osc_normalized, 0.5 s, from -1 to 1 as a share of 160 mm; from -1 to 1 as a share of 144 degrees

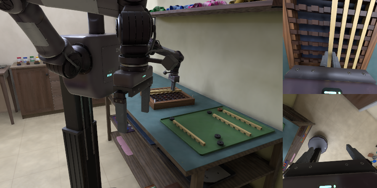R 433 -358 389, 0 0 -100, 0 -100 0, 110. L 190 781 89, -3 -3 -100, -69 73 0, 12. Base. Camera 642 -752 608, -41 85 -34, 90 44 0

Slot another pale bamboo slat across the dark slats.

[0.000, 0.000, 0.000, 0.000, 0.000, 0.000, -1.00, 0.008, 0.006, -0.082, 0.000, 0.000, 0.000, 0.99, 0.000, 0.000, 0.000]
